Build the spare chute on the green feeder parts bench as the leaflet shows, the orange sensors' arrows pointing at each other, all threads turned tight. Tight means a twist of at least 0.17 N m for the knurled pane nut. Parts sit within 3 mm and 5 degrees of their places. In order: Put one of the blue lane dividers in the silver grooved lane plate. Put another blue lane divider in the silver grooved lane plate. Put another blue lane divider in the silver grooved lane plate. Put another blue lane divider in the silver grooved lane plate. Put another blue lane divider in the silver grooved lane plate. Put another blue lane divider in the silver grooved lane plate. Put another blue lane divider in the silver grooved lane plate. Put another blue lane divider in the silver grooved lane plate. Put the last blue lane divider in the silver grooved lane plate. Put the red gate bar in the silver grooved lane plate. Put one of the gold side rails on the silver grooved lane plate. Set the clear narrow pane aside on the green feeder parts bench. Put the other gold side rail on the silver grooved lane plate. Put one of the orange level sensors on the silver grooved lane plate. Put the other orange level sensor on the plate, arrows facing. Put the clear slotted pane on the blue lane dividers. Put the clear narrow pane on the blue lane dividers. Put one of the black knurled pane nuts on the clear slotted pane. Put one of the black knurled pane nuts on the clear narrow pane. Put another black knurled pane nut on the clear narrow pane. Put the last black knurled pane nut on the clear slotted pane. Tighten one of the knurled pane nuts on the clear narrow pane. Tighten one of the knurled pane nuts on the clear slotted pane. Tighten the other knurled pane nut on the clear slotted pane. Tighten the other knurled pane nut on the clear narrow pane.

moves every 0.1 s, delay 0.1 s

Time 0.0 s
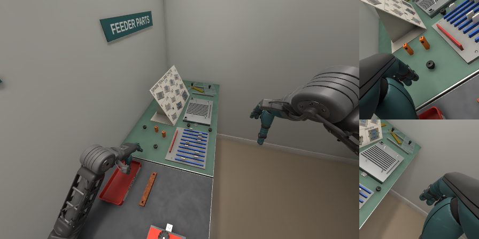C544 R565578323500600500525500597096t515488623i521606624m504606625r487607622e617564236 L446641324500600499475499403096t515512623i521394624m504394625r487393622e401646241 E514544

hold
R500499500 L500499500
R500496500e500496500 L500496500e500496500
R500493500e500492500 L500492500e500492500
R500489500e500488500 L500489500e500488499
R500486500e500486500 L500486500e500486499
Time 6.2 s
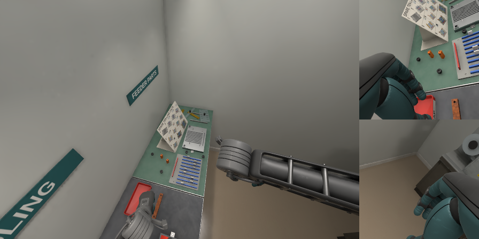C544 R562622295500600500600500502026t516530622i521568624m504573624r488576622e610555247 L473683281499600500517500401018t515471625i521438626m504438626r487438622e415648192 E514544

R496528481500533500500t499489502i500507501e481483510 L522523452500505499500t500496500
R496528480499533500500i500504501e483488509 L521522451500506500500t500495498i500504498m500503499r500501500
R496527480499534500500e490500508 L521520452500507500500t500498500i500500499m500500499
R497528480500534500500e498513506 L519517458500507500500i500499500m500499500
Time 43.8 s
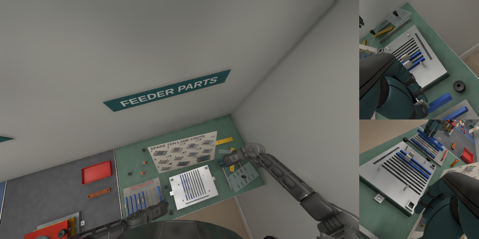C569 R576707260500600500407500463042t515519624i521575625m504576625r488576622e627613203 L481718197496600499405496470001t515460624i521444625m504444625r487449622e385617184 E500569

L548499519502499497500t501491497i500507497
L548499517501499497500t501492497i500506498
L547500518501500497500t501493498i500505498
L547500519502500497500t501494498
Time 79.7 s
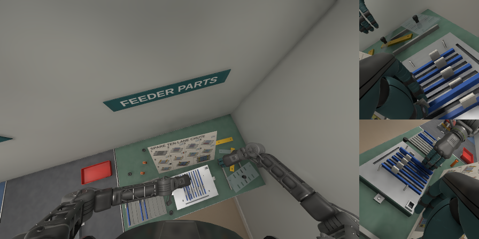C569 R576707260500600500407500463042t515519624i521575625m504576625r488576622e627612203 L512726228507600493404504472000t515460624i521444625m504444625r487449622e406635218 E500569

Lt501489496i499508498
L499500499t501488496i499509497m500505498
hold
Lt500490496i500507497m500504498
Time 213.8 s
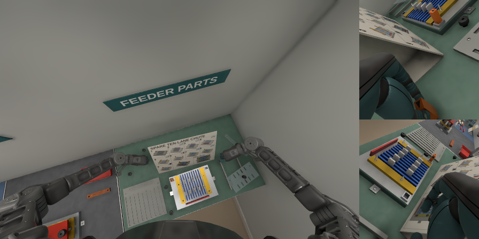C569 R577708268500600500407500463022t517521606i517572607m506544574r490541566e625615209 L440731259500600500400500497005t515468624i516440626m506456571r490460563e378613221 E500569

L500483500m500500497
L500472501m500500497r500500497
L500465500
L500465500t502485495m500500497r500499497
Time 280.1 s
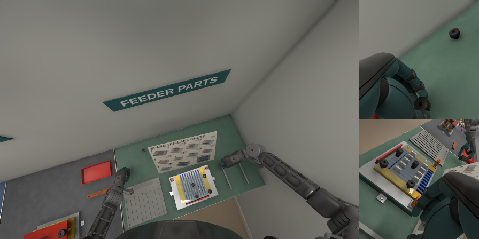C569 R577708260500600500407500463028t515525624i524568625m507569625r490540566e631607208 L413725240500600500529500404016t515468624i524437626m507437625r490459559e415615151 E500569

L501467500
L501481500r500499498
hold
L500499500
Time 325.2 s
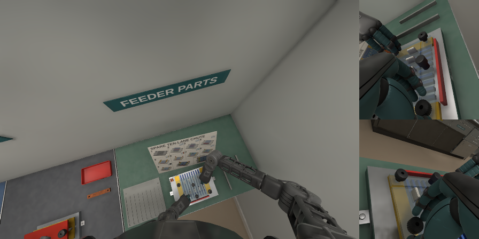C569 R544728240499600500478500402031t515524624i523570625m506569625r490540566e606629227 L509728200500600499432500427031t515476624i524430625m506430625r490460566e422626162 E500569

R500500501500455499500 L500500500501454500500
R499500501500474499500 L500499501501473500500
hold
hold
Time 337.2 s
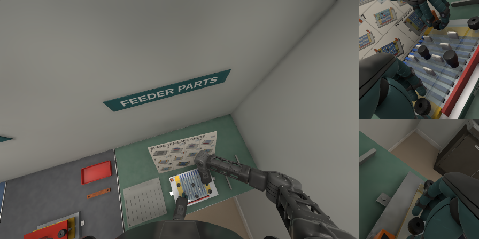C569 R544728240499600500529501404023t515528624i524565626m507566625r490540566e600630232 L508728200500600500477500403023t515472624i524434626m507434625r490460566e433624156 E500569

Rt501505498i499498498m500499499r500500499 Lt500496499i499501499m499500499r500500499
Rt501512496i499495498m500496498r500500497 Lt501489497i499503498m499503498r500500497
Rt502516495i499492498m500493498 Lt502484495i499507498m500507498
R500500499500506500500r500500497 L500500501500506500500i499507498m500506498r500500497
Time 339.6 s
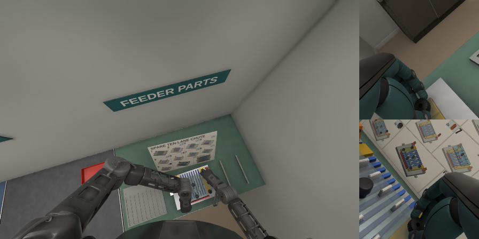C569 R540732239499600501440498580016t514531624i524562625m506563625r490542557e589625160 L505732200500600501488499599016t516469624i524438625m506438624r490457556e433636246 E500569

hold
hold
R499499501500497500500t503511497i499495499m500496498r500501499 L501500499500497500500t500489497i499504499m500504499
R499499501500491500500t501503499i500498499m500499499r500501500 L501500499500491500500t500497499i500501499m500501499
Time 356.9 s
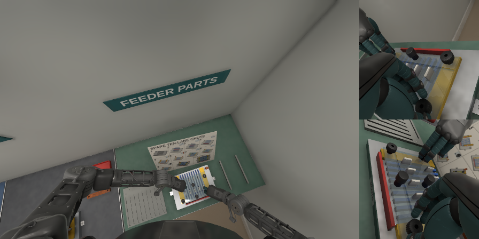C569 R551727216500600501403500525027t515526624i524567625m506567625r489543556e624610182 L502727224500600500403500524026t515474624i524432626m507433625r490457556e403630232 E500569

R502500498499457500500t500498500m501502500 L498501499501458500500r500501505e488509428
R500499500500457501500r501499505 L499500500501457499500t500501500r500501505e497506430
R499499501499456501500r501499505 L499500499501456499500r500501505e506504430
R499500500499455500500r500499504 L501500499501455500500r500501504e516503430
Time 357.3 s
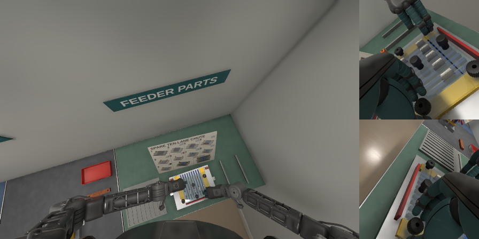C569 R551727216499600500407499464031t515523624i524569625m506569625r490541563e626613196 L501727223500600500407500464031t515476624i524430626m507430625r490459563e401633204 E500569

R499500501500453500500r500499503 L501500500501452500500r500501503e529500424
R500500500500449500500 L501500500501448500500
R500500500499445500500 L499500498501444500500e557492425
R499501501499441499500 L498501499501440500500
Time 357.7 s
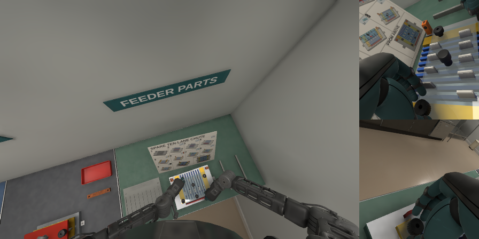C569 R551727216499600500455500411031t515523624i524569625m506569625r490540566e619621208 L501727224500600499454499411031t515476624i524430626m507430625r490460566e417631173 E500569

R499501502500447499500 L499500501501445500500
R499500501500468499500 L501499499501467500500
L501499500501488501500
R499500500500499500500 L499500500
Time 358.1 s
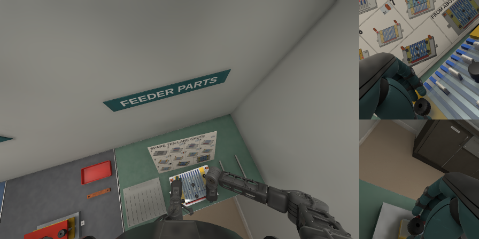C569 R551727216500600500503500400031t515523624i524569625m506569625r490540566e613626215 L501727224500600500503500400031t515476624i524430626m507430625r490460566e434629163 E500569

hold
Rt500508500i500493500m500492500 Lt500491500i500509500m500507501
Rt500512500i500489500m500489500 Lt500488500i500512500m500511501
Rt500503500i500499500m500499500 Lt500497499i499502499m500501499
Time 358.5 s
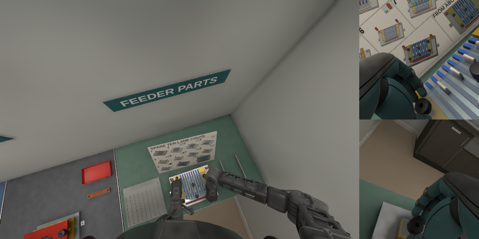C569 R551727216500600500503500400019t515529625i524564625m507563625r490540566e613626215 L501727224499600500503500400019t515470625i524437626m507436626r490460566e434629163 E500569

Rt501507498i499498499m500498499r500500498 Lt501492497i499503498m500502498r500500499
Rt501514495i499496498m499495497r500500497 Lt502486495i499506497m499504497r500500497
Rt502516495i499493498m499493497r500500497 Lt502484495i499508498m499507498
R500500499500506500500t502515495i499492498m499492497r500500497 L500500501500506500500r500500497
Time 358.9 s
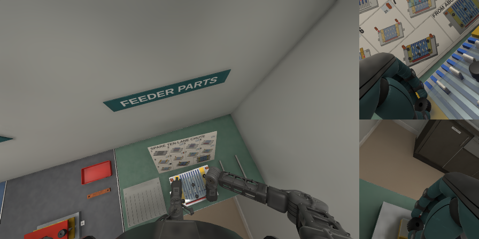C569 R551727216500600500502500400017t515532624i524564625m506563625r490540563e613626215 L501727224499600500503500400016t515468624i524437625m506437624r490460563e434629163 E500569

R500500499500524500500r500500497 L500500501500525500500r500500497e471504512
R500500499500542500500r500500497 L500500500500542500500
R500499500500551500500m500494498r500501497 L500500500500551500500t501485496i499507498r500499497e444507539
R500499500500553500500r500501497 L501499500500552500500
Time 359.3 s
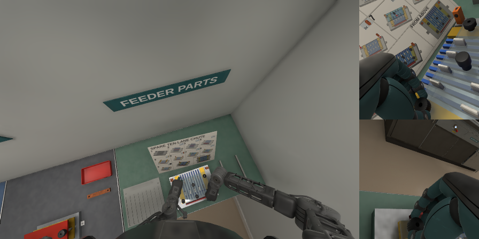C569 R551727216500600500455500411017t515531624i524563625m505562625r490541559e619621208 L501727224499600501455500411016t516468624i524437625m506438624r490460560e418631172 E500569

R500500500500551500500 L501499501499551500500r500499497
R500499500501549500500r500501498 L501500500499549500500
R500499500501546500500e511483469 L500500500499547500500e473500577
R500499500501545501500 L500500500499545500500t500484495r500499499e485497571
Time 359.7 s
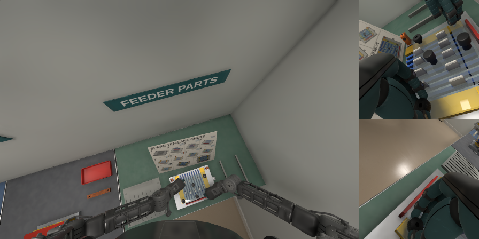C569 R551727216500600500408500462017t515531624i524563625m506562625r490542556e625614196 L501727224499600501408500462016t515468624i524438625m506438624r490459557e402633201 E500569

R500500500500544501500 L501500500499543500500e495495570
R500499500500543500500t500515496r500501499 L501500500499542500500e504493569
R499499500501542500500 L502499500499543500500e514490572
R498499500501543500500e476497443 L502499499498544500500
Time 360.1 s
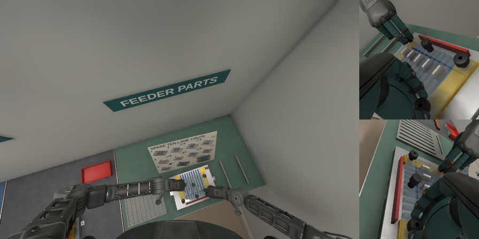C569 R551727216499600500403500523017t515531624i524563625m506562625r490543556e624610182 L501727224500600502402499522016t515469624i524438625m506438624r490458556e402630229 E500569

R498499501501543500500e461498432 L502500500498544501500e535483574
R500499500501531500500t502517495 L501500500499531501500
R500500500 L501499500499514500500
hold
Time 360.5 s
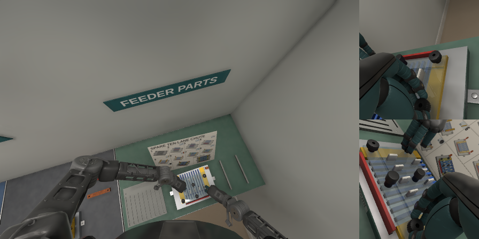C569 R551727216499600500421499562017t514531624i524562625m505562625r490543555e613609163 L501728224500600501421500561016t515468624i524438625m506438624r490458556e412625249 E500569

hold
R499500501500497500500t502514496i499495499m500495498 L501500499500498500500t500487496i499506498r500499499
R499500501500492500500t501506498i500498499m500498499 L501500499500493500500t500495498i500502499m500502499
R498500502500479500500t500499500i500501500m500501500e527502538 L501499499500480500500t500501500i500499500m500499500r500501500
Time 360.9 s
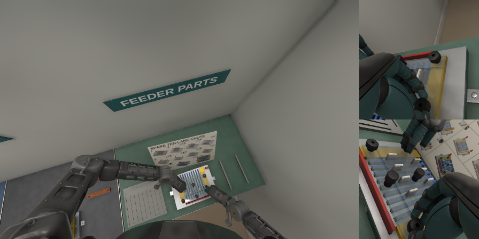C569 R551727216499600501419499558017t514530624i524562625m505562625r490543555e615609165 L501728224500600500418499558016t515469624i524438625m506438624r490457556e411626248 E500569

R499500501500466500500t499497500i500503500m500503500e534502558 L501499499500467500500t500502500i500497500m500497500r500501501
R502500501500460500500t499497499i500506500m500506500e529502560 L500500499500460499500t501503500i500495500m500495500
R503500500500458500500t500496499i500505500m500506500r500498504e517504549 L499501499500458500500t501505500i500494501m500495501r500501504e479513427
R501500498499457500500i500504501r500497506 L498501499501457500500t502504500m500496501r500501505e488510428
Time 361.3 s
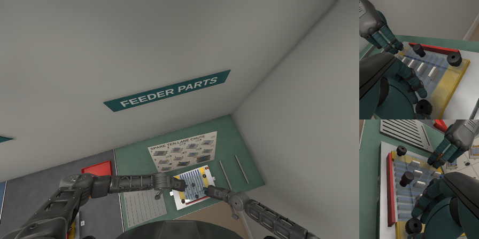C569 R551728216499600501401499510027t514525624i524567625m506567625r490543556e626611186 L502728223500600499400500510026t514474624i524433625m506433625r490458557e402631224 E500569

R500500500499456500500t501498501m501502501r500498508 L498500501501457500500t501502500r500502506e497507429
R500500500499456500500 L498500500501456500500m501498500r500501505e506504429
R500500500499455500500r500500504 L499501500501454500500r500500504e515502430
R500500500500453500500 L501500500502452500500e529500424
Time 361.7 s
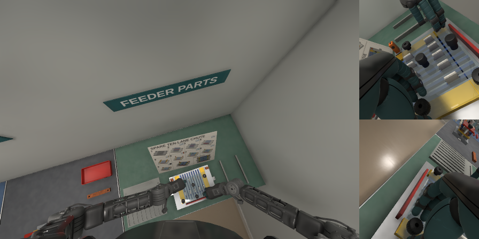C569 R551727216499600500414500449031t515523625i524569626m506569626r490540564e624615199 L501727223500600499414499449031t515476624i524431626m506430625r490460564e403633197 E500569

R500500500500449500500 L500500500502448500500
R500500499499445500500r500500501 L498501499501444500500e557492425
R500500500499442499500 L498501499501440500500
R499500502500447499500 L498500501501446501500e560493464
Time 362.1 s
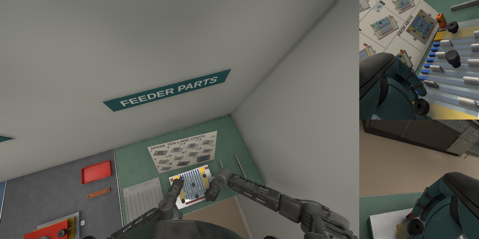C569 R551727216499600500474500403031t515523625i524569626m506569626r490540566e617623211 L501727224500600500474500403031t515476624i524431626m507430625r490459565e424630168 E500569

R500500501500468499500 L500500499501467501500
L499500501
R500500500500498500500 L499500500
R500500499
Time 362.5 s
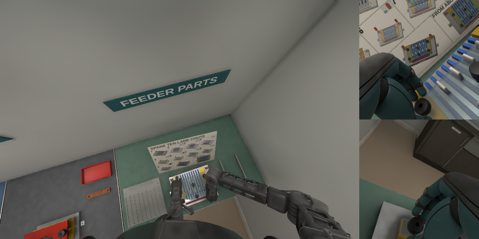C569 R551727216499600500503500400031t515523625i524569626m506569626r490540566e613626215 L501727224499600500503500400031t515476624i524431626m507430625r490459565e433629163 E500569

hold
Rt500507500i500494500m500491500 Lt500492500i500506500m500508500
Rm500489500 Lt500488500m500512500
Rt500507499i500493499m500494499 Li500507500m500507500
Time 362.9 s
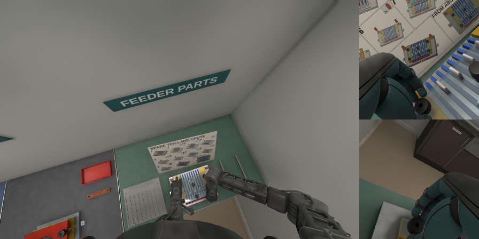C569 R551727216499600500503500400020t515529625i524564626m507562626r490540566e613626215 L501727224499600500503500400019t515470625i524436626m507437626r490459565e433629163 E500569

Rt500506499i500494499m500499499 Lt500501500i500507500m499500500
Rt500506498i500497499m500496498 Lt500495498i499504499m499504498
Rt501511497i499495499m499492498r500500497 Lt501488496i499505498m500507497r500500498
R500500500500507500500t501512496i499494498m499491497 L500500500500505500500t501486496r500500497
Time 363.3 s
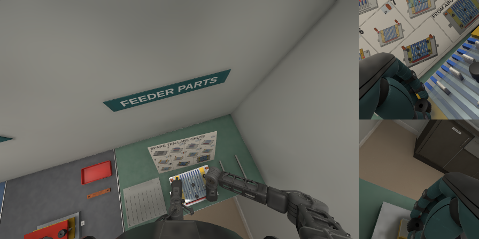C569 R551727216499600500503500400017t515530624i524562626m507562626r490540565e613626215 L501727224499600500503500400017t515470624i524438626m506438625r490459565e433629163 E500569

R500500500500525500500r500500497 L500500500500524500500i499505498
R500500500500542500500t501512497r500500497 L500500500500542500500t501488497r500500497
R500500500500551500500 L500500500499551500500t501487496i499506498m499507497r500500497e445507538
R501499501500552500500t502513496r500500497 L501500500499552500500t501486496i498507498
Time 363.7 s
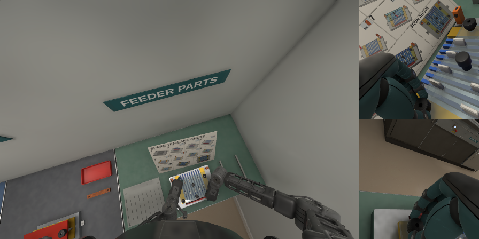C569 R551727216500600500454500411016t514530624i524561625m506561626r490540561e619621208 L501727224499600500455500411016t516469624i524438625m506438625r490459561e418631172 E500569

R501499501500549500500r500501497 L501499500500550500500t500487496i499506498r500499497e450507570
R501500501501546500500t502516495i499494498 L501499500499547500500t500485495i499507497
R501500500501545500500t502517495i498493498m500491496r500501497 L500500500499545500500t500484494i499508497m500508497r500499497e473500574
R501499500501544500500t502515496m500492497 L500500500499544500500r500499498e485497568
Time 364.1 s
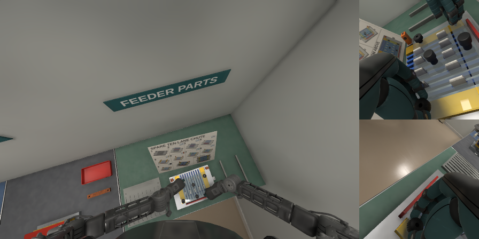C569 R547731216500600500408500460016t515531624i524562625m506561626r490542558e622618197 L497731224499600501408499460015t516468624i524438625m506438625r490458558e398637200 E500569

R501500500500543500500t502516495m500491496r500501498 L501499500499543500500t500484495e495495568
R500500500500542500500t502517495i499492497e498490466 L501499500498543500500t500487496i499507498m500507497r500499499e503493570
R499500500501542500500i499491497r500501499 L502499500498543500500t500485495e513490571
R498499500501543500500t501514496i499493498m499492497 L502499499498544500500t500484495i498508498m500508497
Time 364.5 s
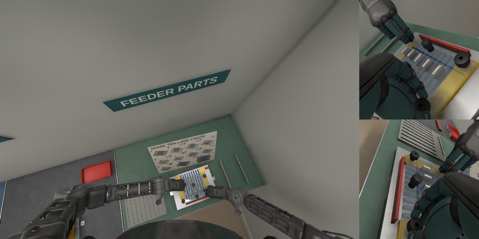C569 R551727216499600500402499521016t515531624i524562625m507561625r490543556e624610182 L501728224499600501402499521016t516469624i524438625m506438625r490457556e402630229 E500569

R498499500501544500500t501513496i499494498 L502499499499544500500
R500500500501533500500t501516495 L501499500499532500500i499507498
Rt502519494i498494498m500493497 L500499500499515500500
Rm500492496 Lt499485495i499507498m500507497
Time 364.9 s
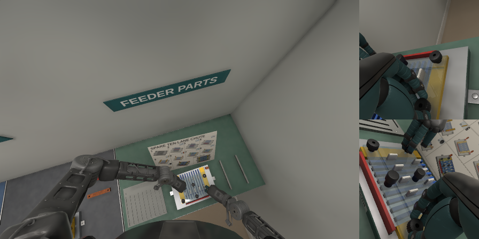C569 R551728216499600501421499562016t515530624i524561625m506561626r490543555e611609161 L501728224500600500421500561015t516469624i524438625m506439625r490457556e412625250 E500569

R499500500500500500500t502513496i499495498m500493497 Lt499489497i499505499m501505498
Rt501513496i499494498
Rt501512497i499495499 Lt499489497m500505498
hold
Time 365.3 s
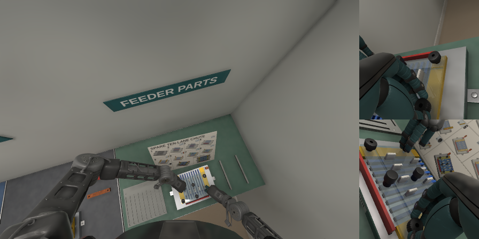C569 R551728216499600501421499562017t515530624i523562625m506561626r490543555e611610161 L501728224500600500421500561016t515469624i524438626m506438625r490457556e413625250 E500569

L501499499
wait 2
R500499500500497500500t500509498i500497499m500496499 L501499499500498500500t499492498i499503499m500503499
R500500500500492500500t500502500i500499500m500499500 L501499499500493500500t500498500i500501500m500501500
R499500500500479500500t500499500i500502500m500502500e522502529 L501500499500480500500t500501500i500498500m500498500
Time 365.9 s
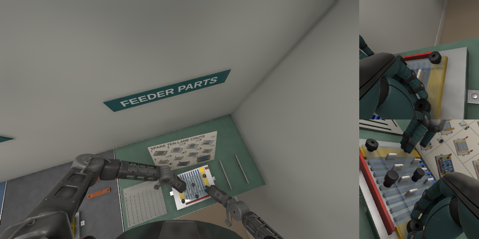C569 R551728216499600501418499558018t515529625i524562625m506561626r490543555e613610164 L501728223500600500418500558017t515471625i524438626m506438625r490457556e412625249 E500569

R500500500500467500500t500497500i500504500m500504500e529503544 L501500499500467500500t500503500i500496500m500496500
R501500500500460500500t500494500i500507500m500509500r500500501 L500500499500460500500t500505499i500492500m500493500r500501501
R502500501500459500500t499494499i500506500r500499505 L498500499501458500500t501504499m500494500r500502505e478514423
R502500500499458500500t500498499m500505499r500499506 L497501500501458500500t501504499r500501505e487509425
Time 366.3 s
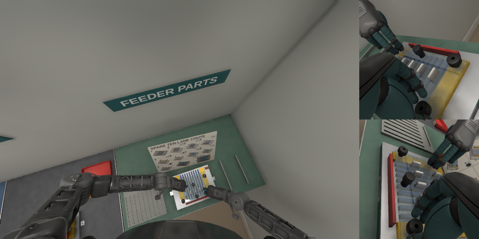C569 R551727216499600501400499509031t515523625i524568625m506569626r490542557e624611183 L502727223500600499400500509030t515476624i524431626m506432625r490458558e402631224 E500569

R500500499499457500500r500499505 L498501500501457500500t501500500r500501505e497506428
R500500500500456500500r500499505 L499501500501456500500r500501505e506505430
R500500500500455500500r500499504 L500500500502455500500t500498501r500501505e515503431
R500500501499453500500r500499503 L500500501502452500500e528500425
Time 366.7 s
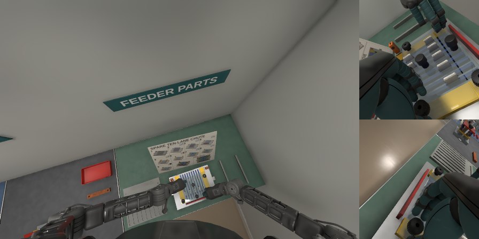C569 R551728216499600501414500449032t515523624i524569625m506570625r490541564e623616196 L502727223500600499414500450031t515477624i524430626m506431625r490460565e403633197 E500569

R499500500499449500500 L500500501501448500500
R499500500499446500500 L498501499501444500500e557491425
R499500500500442499500r500500501 L498501499501441501500
R499500501500447499500 L499500500501446501500
